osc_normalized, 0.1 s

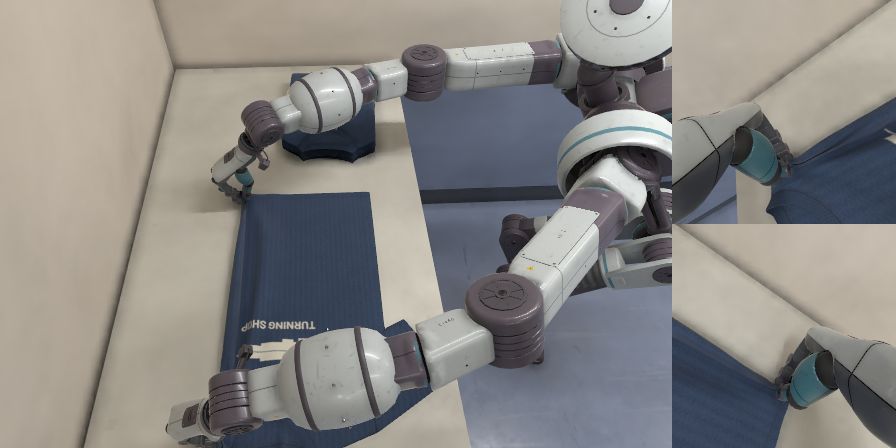R 957 282 31, -12 -4 -99, 94 31 -13, 0, tips 21 45 154, 30 63 155, 7 61 154. L 777 862 29, -13 -4 -99, -94 -31 14, 0, tips 21 -44 154, 30 -63 155, 6 -62 155. Base. Camera 475 1052 1049, 16 -59 -79, -96 -27 0

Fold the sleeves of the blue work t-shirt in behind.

[0.007, 0.003, -0.001, 0.005, -0.012, 0.000, 1.00, -0.013, -0.081, 0.037, 0.003, 0.091, 0.043, -0.006, 0.069, 0.019, 0.006, 0.003, -0.002, 0.003, -0.013, 0.000, 1.00, -0.013, 0.081, 0.037, 0.012, -0.090, 0.041, -0.004, -0.073, 0.017, 0.000, 0.000, 0.000]
